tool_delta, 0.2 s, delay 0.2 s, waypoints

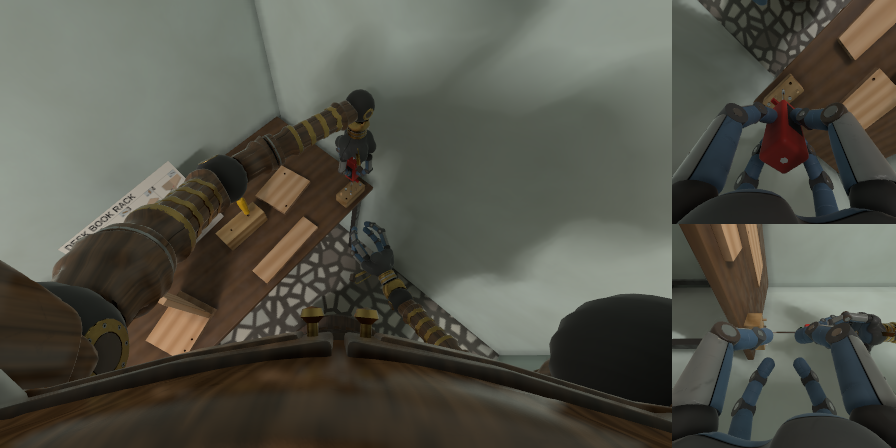R 93 963 421, -43 0 90, 64 -70 31, 50, tips 0 -35 179, 35 0 179, 0 35 179, -34 0 178. L 62 841 620, -1 100 2, -66 1 -75, 34, tips 0 26 179, 26 0 178, 0 -28 179, -28 -1 179. Base. Camera 1080, 0 91 42, 100 0 0

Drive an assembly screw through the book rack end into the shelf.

R500500500500500500501t500500500i500500500m500500500r500500500 L499499457500500500486t498466477i457500469m499551461r550500461 B500500500
